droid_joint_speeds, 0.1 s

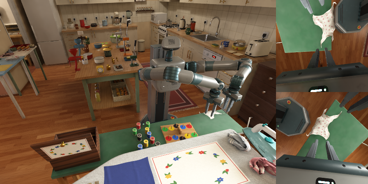R joints 115 -4 -110 89 -63 69 -32, 523 148 849, 0 1 -100, 89 45 1, 35. L joints 109 58 -103 118 101 -88 -28, 516 316 846, -1 -1 -100, -100 -6 1, 25. Torso joints 523. Base. Camera 1242 -607 1633, -82 21 -54, 27 96 -3

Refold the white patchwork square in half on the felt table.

[-0.02, -0.05, -0.03, -0.05, -0.10, -0.06, -0.21, 0.73, 0.07, -0.03, -0.15, -0.01, -0.01, 0.10, -0.01, 0.81, -0.002, 0.000, 0.000, 0.00]
